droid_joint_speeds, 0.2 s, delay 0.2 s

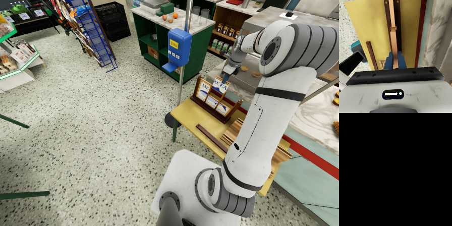R joints -11 34 85 0 61 -59, 646 116 311, 1 0 -100, 94 -34 1, 12. Torso joints 555. Base. Camera -15 181 812, 48 24 -84, 45 -89 0

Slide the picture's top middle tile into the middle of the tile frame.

[0.01, 0.16, 0.12, 0.00, -0.28, -0.01, 1.00, 0.000, 0.000, 0.000, 0.00]
